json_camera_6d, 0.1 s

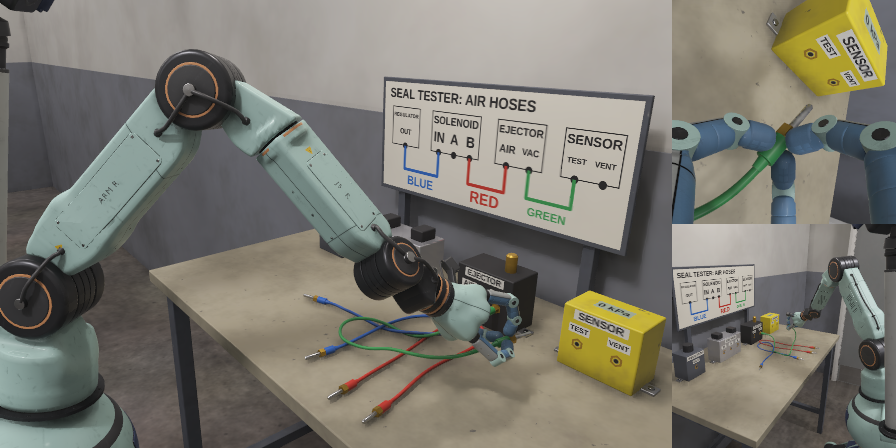R 271 181 859, 79 47 39, 51 -17 -84, 11, tips 0 -15 133, 10 5 131, -12 6 133. Base. Camera 1388, 0 -95 -32
{"arm": {"position": [0.271, 0.181, 0.859], "rotation": [0.334, -0.866, 0.373, 0.512, -0.166, -0.843], "gripper": 0.011, "thumb": [0.000, -0.015, 0.133], "index": [0.010, 0.005, 0.131], "middle": [-0.012, 0.006, 0.133]}, "base": [0.000, 0.000, 0.000]}

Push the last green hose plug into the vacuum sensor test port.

{"arm": {"position": [0.293, 0.189, 0.857], "rotation": [0.294, -0.847, 0.444, 0.643, -0.168, -0.748], "gripper": 0.000, "thumb": [0.000, -0.008, 0.128], "index": [0.009, 0.004, 0.131], "middle": [-0.004, -0.003, 0.125]}, "base": [0.000, 0.000, 0.000]}
